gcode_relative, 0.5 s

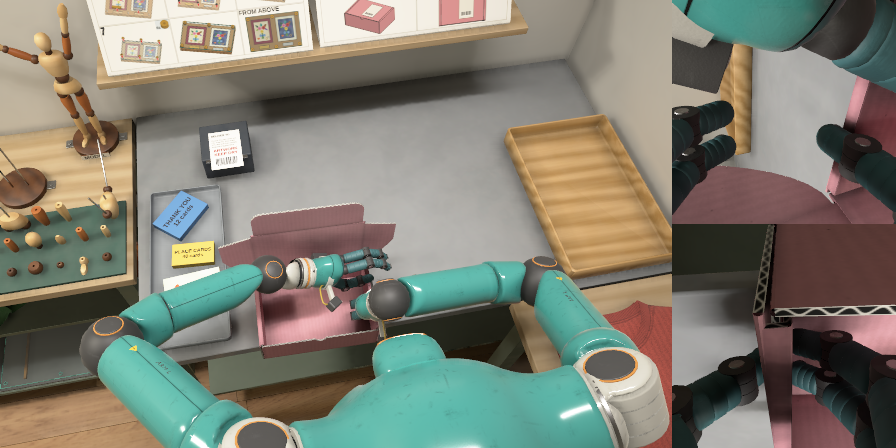R 354 -4 820, 34 0 -94, 1 100 0, 3, tips 0 -12 143, 12 9 144, -12 8 147. L 402 -17 894, 5 -91 -41, -3 41 -91, 48, tips 0 28 143, 12 -37 146, -12 -37 147. Base. Camera -94 170 1944, 51 -11 -85, -20 -98 1

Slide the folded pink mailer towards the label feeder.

T1 G91 G1 X0.9 Y-1.3 Z-0.6 A0.0 B0.0 C0.0 S0.5
T2 G91 G1 X-8.8 Y18.4 Z51.2 A1.6 B0.0 C0.8 S114.0
T2 M100 (thumb) 0.0 9.8 -5.0
T2 M100 (index) 0.0 -10.0 0.0
T2 M100 (middle) 0.0 -10.7 0.0
